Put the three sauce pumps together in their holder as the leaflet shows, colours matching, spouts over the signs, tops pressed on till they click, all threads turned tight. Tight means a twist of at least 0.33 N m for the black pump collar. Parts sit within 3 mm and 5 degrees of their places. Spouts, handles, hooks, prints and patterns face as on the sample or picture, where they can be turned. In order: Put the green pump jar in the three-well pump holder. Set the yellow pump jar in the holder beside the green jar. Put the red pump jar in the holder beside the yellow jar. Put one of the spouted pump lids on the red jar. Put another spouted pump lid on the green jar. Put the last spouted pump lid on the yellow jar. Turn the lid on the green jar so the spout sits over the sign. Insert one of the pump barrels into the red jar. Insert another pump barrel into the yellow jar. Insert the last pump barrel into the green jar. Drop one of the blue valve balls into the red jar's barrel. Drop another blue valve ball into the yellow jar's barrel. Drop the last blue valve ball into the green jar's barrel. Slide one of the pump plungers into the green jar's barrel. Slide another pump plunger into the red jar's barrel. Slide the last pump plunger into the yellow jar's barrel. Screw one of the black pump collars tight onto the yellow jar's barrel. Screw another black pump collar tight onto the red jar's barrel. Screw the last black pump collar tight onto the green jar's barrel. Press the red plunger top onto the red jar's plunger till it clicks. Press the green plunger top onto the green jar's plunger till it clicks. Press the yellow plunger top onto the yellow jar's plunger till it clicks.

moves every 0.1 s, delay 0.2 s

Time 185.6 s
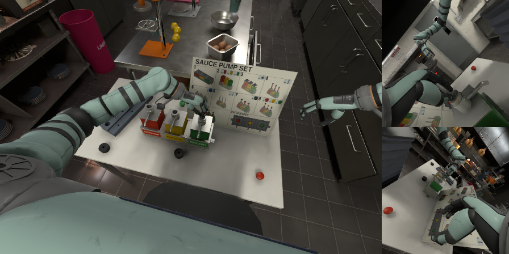C559 R600606321500600500412500548044t512511605i518567606m503567606e632569240 L511627343534594492409535523000t512464604i522449606m504457605e419593309 E514557

L499480499t500511500i500493499m500489500
L498475499t500516500i498486499m500483500
L494476501t500515501i498489500m501486501
L487481502500499500500i499495501e488487503
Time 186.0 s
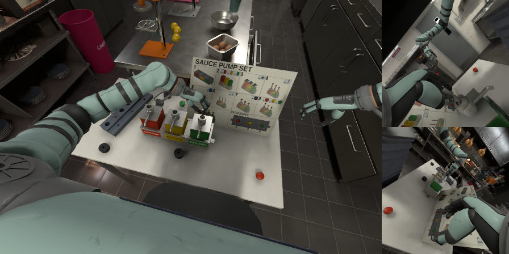C559 R600606320500600500412500548044t512511605i518567606m503567606e632569240 L511621343534594492409535523010t512470604i522444605m504450604e418591310 E514557

L474486505500496500500i500502500
L463490507500493500500
L454494509500488500500
L448497510500483501500
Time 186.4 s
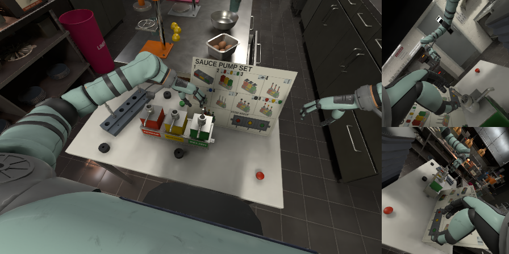C559 R600606320500600500412500548044t512511605i518567606m503567606e632568240 L503613345534594494408535519031t512482605i520437605m505439605e411585310 E514557

L447500511500480501500
L447502511500480501500
R500499499 L448502511500480501500
L449503511499479501500
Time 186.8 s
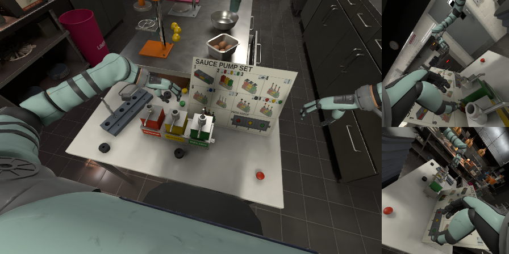C559 R600606320500600500412500548044t512511605i518567606m503567606e632568240 L481613350534594503406534494031t512482605i520438605m505439605e395581300 E514557

L448503511499479501500
L448503511500480501500
L448503511500480501500
L449503511500479501500e484481478
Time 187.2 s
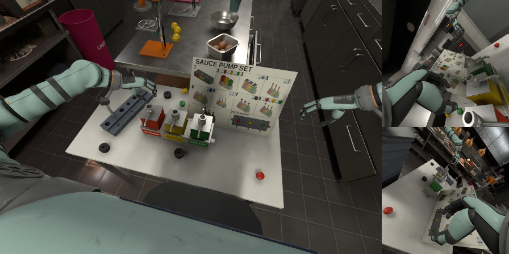C559 R600606321500600500412500548044t512511605i518567606m503567606e632569240 L457614356530595512412532464031t512482605i520438605m505439605e382575287 E514557

L449503511500479501500
L449503511499479501500
L449504511499479501500
L449505511500480501500
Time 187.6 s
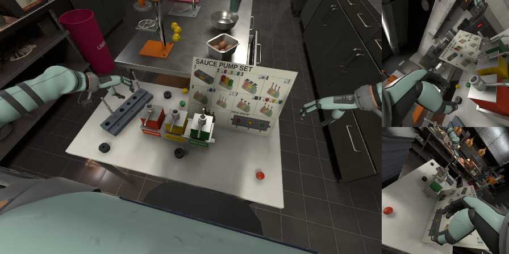C559 R600606321500600500412500548044t512511605i518567606m503567606e632569240 L434616362524595520428531438031t512482605i520438605m505439605e375568277 E514557

L452507510500483501500
L456508510499486501500
L463510508499490501500
L472511506500494501500
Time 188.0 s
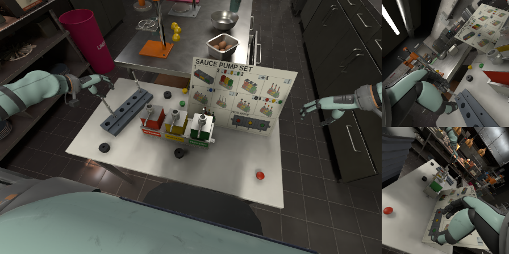C559 R600606321500600500412500548044t512511605i518567606m503567606e632569241 L412619367517595525447530420031t512482605i520438605m505439605e373564272 E514557

L482511503
L491509502
L496506500
L499503499
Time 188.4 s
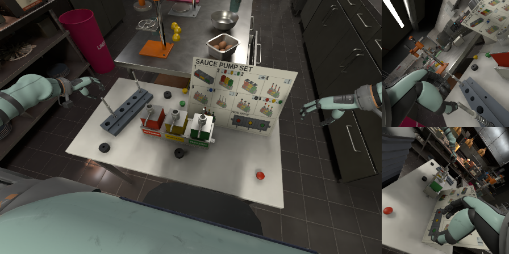C559 R600606321500600500412500548044t512511605i518567606m503567606e633569240 L401625370515596525453529416031t512482605i520438605m505439605e374569271 E514557

hold
hold
hold
hold
hold
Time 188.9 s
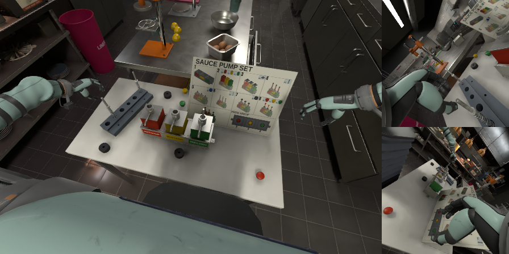C559 R600606321500600500412500548044t512511605i518567606m503567606e632569241 L400626370514596525453529416031t512482605i520438605m505439605e374571271 E514557

L501499499
hold
L501498499
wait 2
L500502498t500495500i500502500m500503500
L500507497t500493500i500504500m500505500
L499514498m500505500
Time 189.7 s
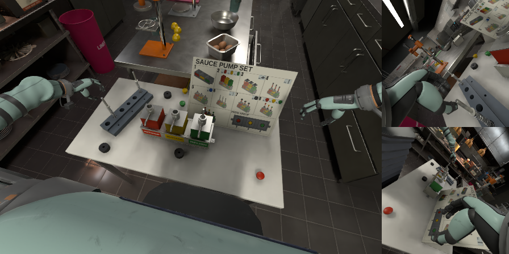C559 R600606321500600500412500548044t512511605i518567606m503567606e632569241 L401626370514596525453529417031t512482605i520438605m505439605e374571271 E514557

L499519499t500494500i500504501m500505500e505513502
L500521499t500494500i500504501m500505500
L500519499t500495500i500505500m500505500
L500514499t500494500i500507500m500505500
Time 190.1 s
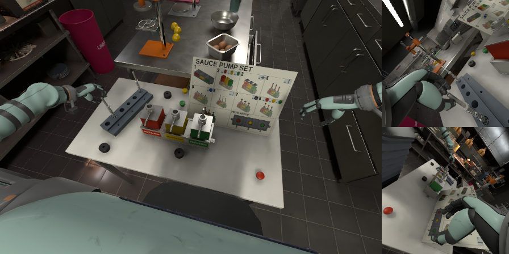C559 R600606321500600500412500548044t512511605i518567606m503567606e632569241 L400634370514596525453529417018t512475605i520442606m505445605e376576271 E514557

L500510498t500494500i500507500m500505500
L500506498t500494500i499507500m500506500
L500502499t500494499i499507499m500506499
Lt500498499i500504499m500502499
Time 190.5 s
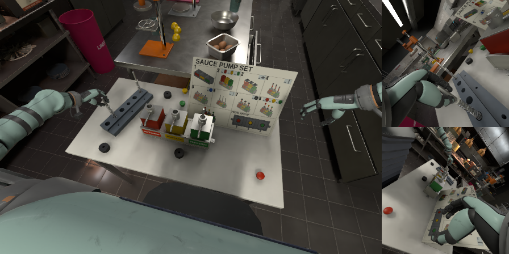C559 R600606321500600500412500548044t512511605i518567606m503567606e632569240 L400641369514596525453529417005t512468605i521450606m505451606e378581271 E514557

Lt501494498i499504499m500502499
Lt501489496i499505498m500503498
Lt502488496m500504498
Li499506498
L500498499
L500493499
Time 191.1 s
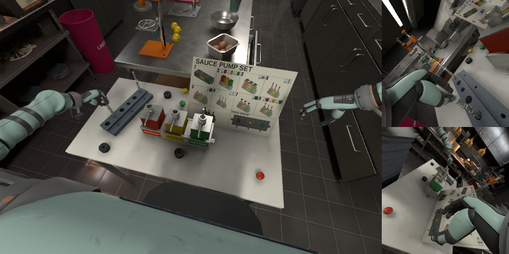C559 R600606321500600500412500548044t512511605i518567606m503567606e632569241 L400641370514596525453529416000t512465604i521452606m506453605e379582272 E514557

L500487499
L500476499
L501467498
L502465498
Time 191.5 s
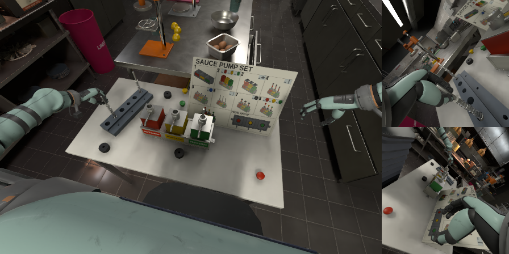C559 R600606321500600500412500548044t512511605i518567606m503567606e633569240 L400638369514596525453529416000t512465604i521452606m506454605e378580271 E514557

L505468497501502499500
L512469494503507498500
L519468492505511497500
L522470490507514495500
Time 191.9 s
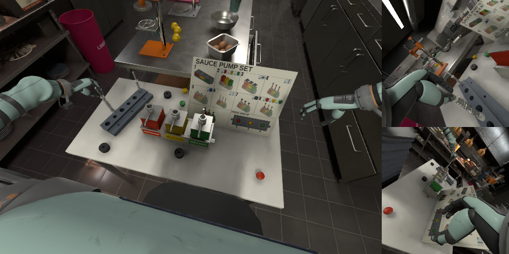C559 R600606321500600500412500548044t512511605i518567606m503567606e632568240 L402623369515595526451530418000t513465604i521452606m506454605e374570270 E514557

L524473489507516494500
L525475489507517494500e503511498
L526476489506517493500
L527477489506517492500
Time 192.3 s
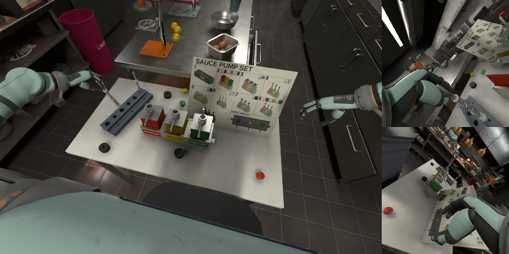C559 R600606321500600500412500548044t512511605i518567606m503567606e632569241 L412611365528591530438541434000t513465604i521452606m506455605e373572267 E514557

L528477489505517492500
L528477489505517492500e509517509
L528479488505517492500e511520510
L527480488504516492500e513521512
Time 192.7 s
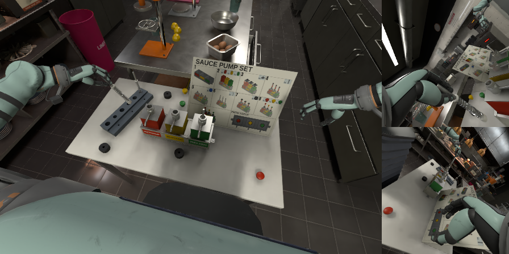C559 R600606321500600500412500548044t512511605i518567606m503567606e632569241 L425601360545584528428554455000t513465604i521452606m506455605e375577268 E514557

L527482489503515493500e514519514
L525487490502511494500e513516511
L522493491500507496500e511515506
L515500493500503498500
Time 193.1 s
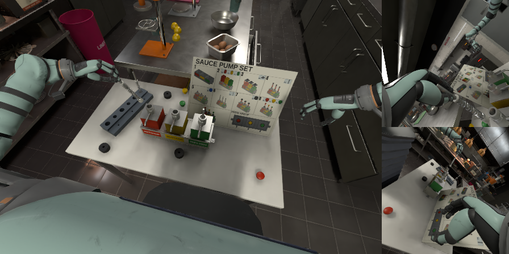C559 R600606321500600500412500548044t512511605i518567606m503567606e632569240 L437593356560577521427564476000t513465604i521452606m506455605e381585273 E514557

L508505496
L504505498
L501503498
L499501499500501500500
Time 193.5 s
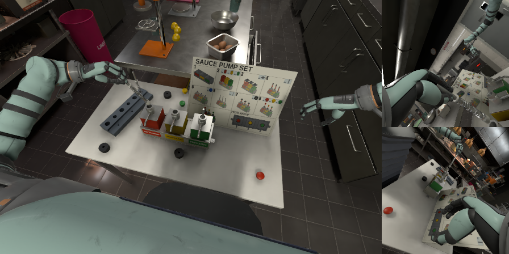C559 R600606321500600500412500548044t512511605i518567606m503567606e632569240 L443594353563576518427565479000t513465604i521452606m506455605e384590274 E514557

hold
L500498499
hold
hold
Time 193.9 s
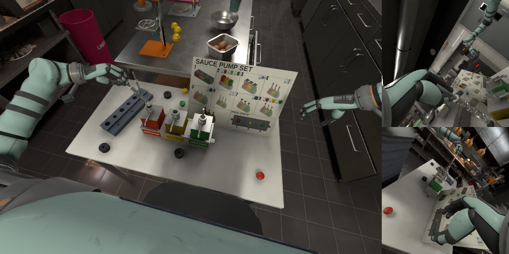C559 R600606321500600500412500548044t512511605i518567606m503567606e632569240 L443595353563576517427565479000t513465604i521452606m506455605e384591274 E514557

L499500499
L499501499
L499501500
L500501500
L500502499
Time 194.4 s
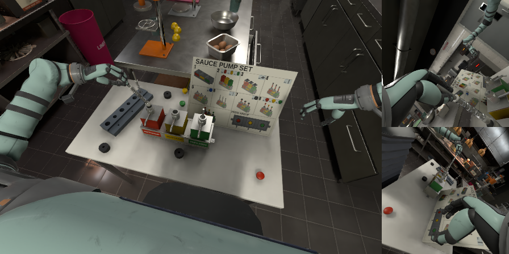C559 R600606321500600500412500548044t512511605i518567606m503567606e632569240 L443596354563576518427565479000t513465604i521452606m506455605e384591274 E514557

L500502498
L498501498
L497500498
L498500498500500501500
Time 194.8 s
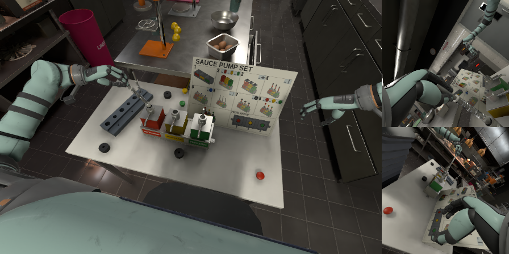C559 R600606321500600500412500548044t512511605i518567606m503567606e632569240 L443598354563576518427565479000t513465604i521452606m506455605e385592274 E514557

L502500499500500503500
L508498500499500506500
L514496502498500510500
L518495503498500513500
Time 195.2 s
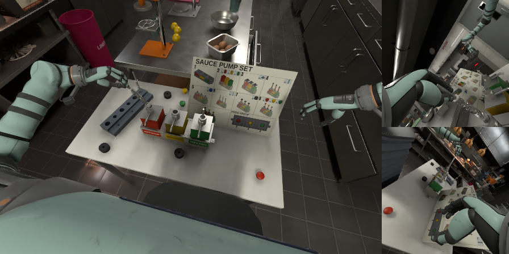C559 R600606321500600500412500548044t512511605i518567606m503567606e632569240 L443598354561577517426564479000t513465604i521452606m506455605e385591274 E514557

L520495502498500514500
L520496502497500514500
L518498502498500513500
L513500501499499510500
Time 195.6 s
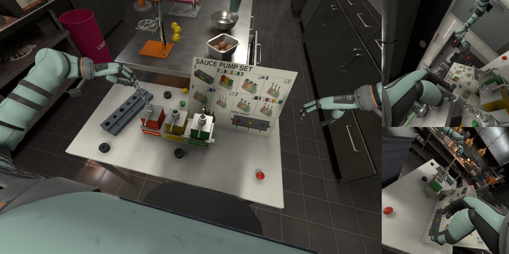C559 R600606321500600500412500548044t512511605i518567606m503567606e632569241 L449598355546587515415549477000t513465604i521452606m506455605e383584280 E514557

L508501500499499506500
L504500500499500503500
hold
hold
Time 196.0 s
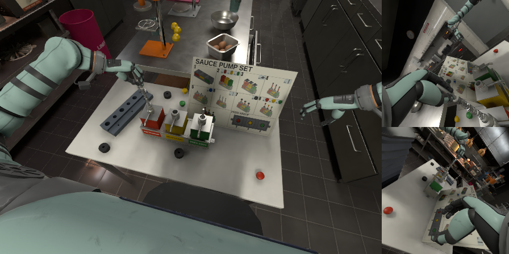C559 R600606321500600500412500548044t512511605i518567606m503567606e632569240 L455598356532594512409534475000t513465604i521452606m506455605e383578286 E514557

hold
hold
L500503498t501490496i498507497m499503498
L500509498t501489496
L500517499m500504498
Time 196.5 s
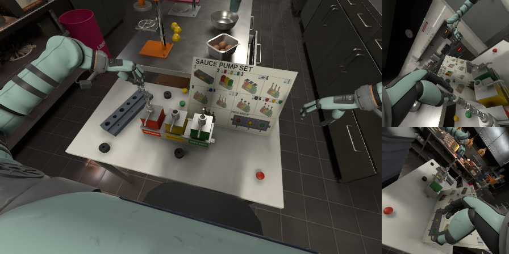C559 R600606321500600500412500548044t512511605i518567606m503567606e632569240 L455598356531594512409533476000t513465604i521452606m506455605e383577287 E514557

L500525500
L499531499
L499535499
L499532499
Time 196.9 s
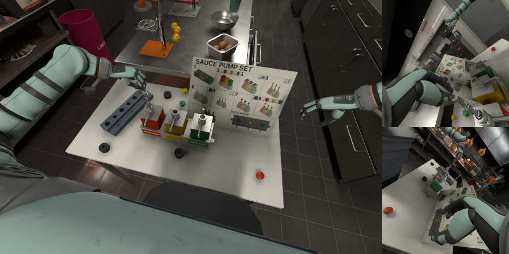C559 R600606321500600500412500548044t512511605i518567606m503567606e632569241 L455606356531594512409533476000t512462603i521452606m505455604e384582286 E514557

L500526499
L500519499
L499513499
L499507499
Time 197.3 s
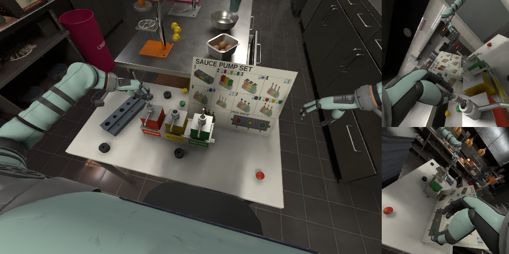C559 R600606321500600500412500548044t512511605i518567606m503567606e632569241 L455619356531594512409533476000t512462603i522452606m505455604e387589283 E514557

L500503499
L500501499
hold
hold
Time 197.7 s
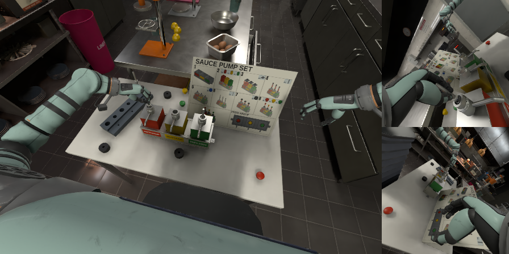C559 R600606321500600500412500548044t512511605i518567606m503567606e632569240 L455623356531594512409533476000t512462603i522452606m505455604e388591282 E514557

L499502499
L499505499
L500507499
L500508499
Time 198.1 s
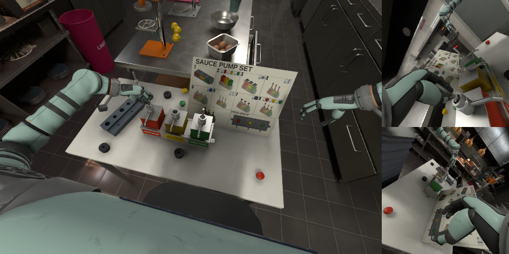C559 R600606321500600500412500548044t512511605i518567606m503567606e632569240 L455624356531594512409533476000t512462603i522452606m505455604e389591282 E514557

L500506499
L500503499
hold
hold
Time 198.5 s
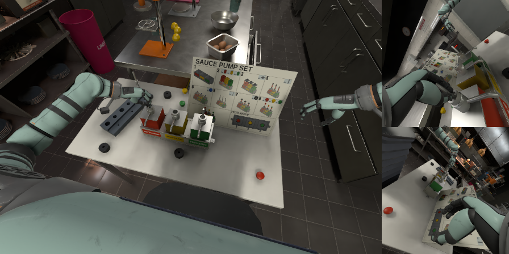C559 R600606321500600500412500548044t512511605i518567606m503567606e632569240 L455627356531594512409533476000t512462603i522452606m505455604e390593282 E514557

L499499499t502494497i498505498m500502499
L499498500t501504500i499498499m500495500
L500498500t501516501i499490500m500487501
L500496499t500520501i499488500m500485501
L500492499t500517501i499489500m500485501
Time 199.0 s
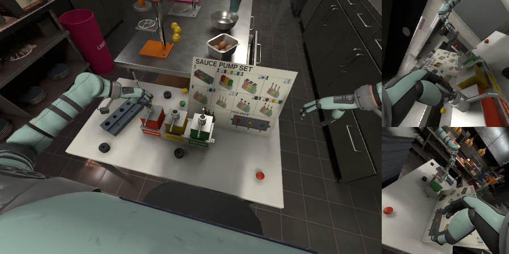C559 R600606321500600500412500548044t512511605i518567606m503567606e632569241 L455627356531594512409533476000t512464603i521450605m505453604e390593282 E514557

L500488498t500512501i499494500m500492501
L500481498t500504500i499498500m500498500
L499476500
L498477503500499500500
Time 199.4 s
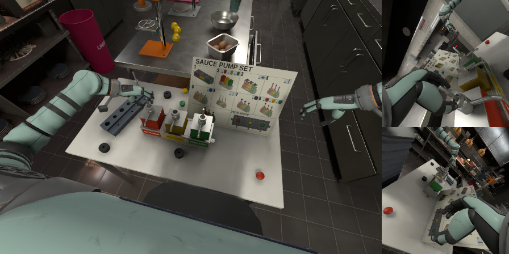C559 R600606321500600500412500548044t512511605i518567606m503567606e632568240 L455624356531594512409533476032t513483605i520438605m505437605e389592282 E514557

L496481508500497500500m500501500
L491485517500491500500
L487490526500483500500
L484495532500475500500
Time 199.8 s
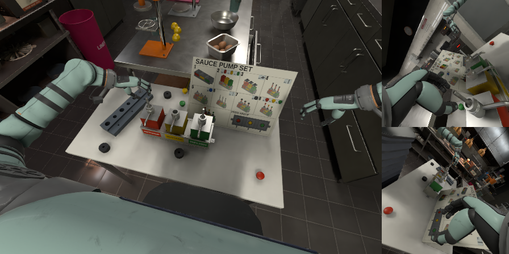C559 R600606321500600500412500548044t512511605i518567606m503567606e632569240 L454615359530594513410533472032t513483604i520438605m505438605e387587284 E514557

L482498536499468500500
L482500537499465500500
L482502538500464501500e508502510
L482503538500464501500e516512512
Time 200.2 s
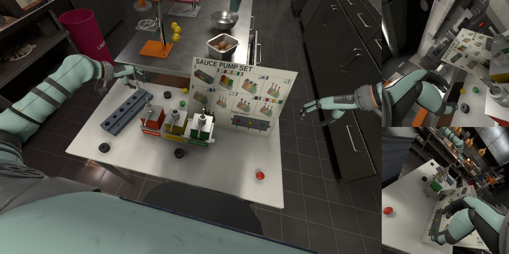C559 R600606321500600500412500548044t512511605i518567606m503567606e632569240 L446614374523595522428531438032t513483604i520438605m505439605e386584286 E514557

L482503539500464500500e524519516
L482506539500464500500
L482507538500464500500
L483508537500466500500
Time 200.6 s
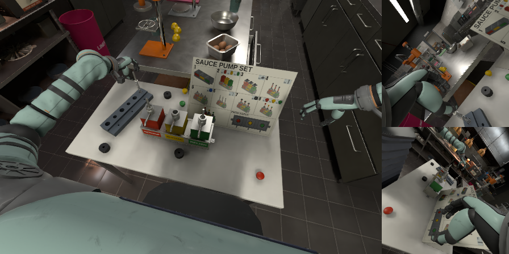C559 R600606321500600500412500548044t512511605i518567606m503567606e632569240 L438616392509595529471530409032t513483604i520438605m505439605e392588292 E514557

L484510534500468500500
L487511528500476501500
L491511521501485501500
L493511513501492501500
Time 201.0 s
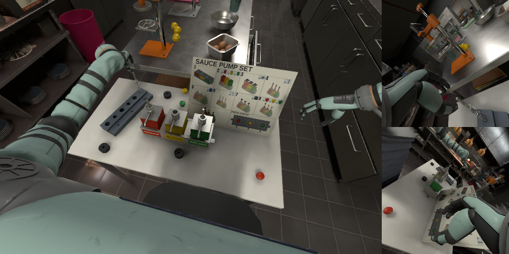C559 R600606320500600500412500548044t512511605i518567606m503567606e632569240 L430620408496596528517529406032t513483604i520438605m505439605e409594302 E514557

L496510506
L498507502500499500500
L499503500
hold
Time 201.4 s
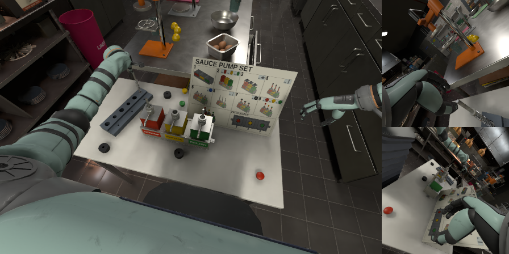C559 R600606320500600500412500548044t512511605i518567606m503567606e632568240 L427625414492596528526529408032t513483604i520438605m505439605e416593308 E514557

L500499499
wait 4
L499498499
hold
hold
L499502498t500497500i500503500m500503500
L499507498t500495500i500505500m500505500
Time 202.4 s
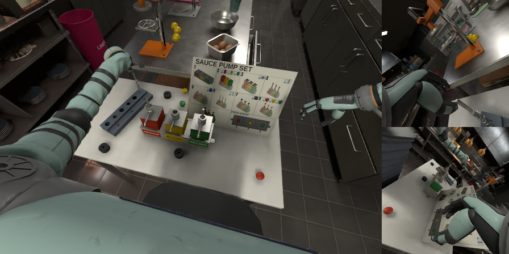C559 R600606320500600500412500548044t512511605i518567606m503567606e632568240 L427626414492596528526529408032t513483604i520438605m505439605e417593308 E514557

L499514498i500505500m500505500
L499520498t500496500i500505500m500505500
L500522499t500496500i500505500m500505500
L500520499t500496500i500505500m500505500
